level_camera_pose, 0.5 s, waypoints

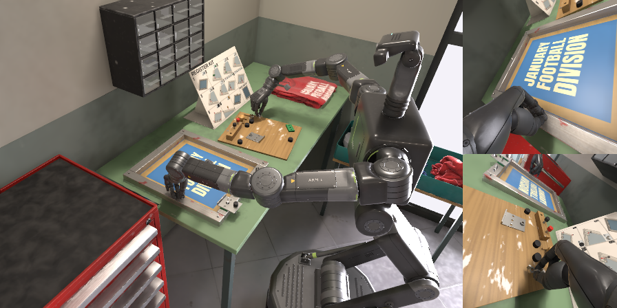R 184 930 1536, -1 100 0, -83 0 -56, 0, tips 15 41 124, 16 55 125, 6 44 68, -10 40 60, -21 40 55. L -142 936 935, 4 99 -16, 32 -16 -93, 0, tips 12 -45 122, 21 -44 123, 5 -49 124, -12 -51 122, -28 -88 110. Base. Camera 975, 3 61 79, 100 -5 0
R546733634499600500417500444000t500500500i500500500m500500500r500500500l500500500 L464734484504599484532484407000t500500500i500500500m500500500r500500500l500500500 B500500500

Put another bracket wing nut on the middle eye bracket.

R539721606500600500406500466000t501508497i501491497m500500496r500501497l500501497 L465738483506598483532483407001t509462476i498517490m500511495l500501500
